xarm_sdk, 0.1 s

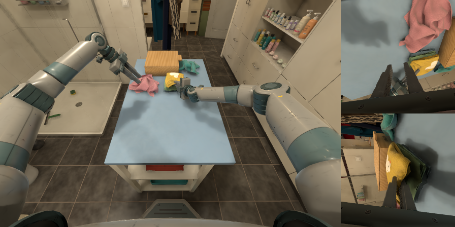R 894 -36 64, 86 37 -35, -38 -1 -93, 8. L 778 188 182, 15 -53 -83, 98 1 17, 31. Base. Head 0 50. Camera 135 1 639, 64 0 -77, 0 -100 0
right.set_servo_cartesian([894.1, -36.1, 63.6, -110.9, 7.5, -69.5])
right.set_gripper_position(55)
left.set_servo_cartesian([777.7, 188.2, 182.3, 168.2, 31.6, 84.1])
left.set_gripper_position(207)
base.move(0.0, 0.0, 0.0)
head.move(0.0, 49.9)

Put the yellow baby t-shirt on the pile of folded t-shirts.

right.set_servo_cartesian([891.3, -35.6, 53.7, -112.4, 8.0, -69.7])
right.set_gripper_position(45)
left.set_servo_cartesian([777.5, 188.2, 182.5, 168.2, 31.6, 84.1])
base.move(-0.2, 0.0, 0.0)
head.move(-0.1, 49.9)
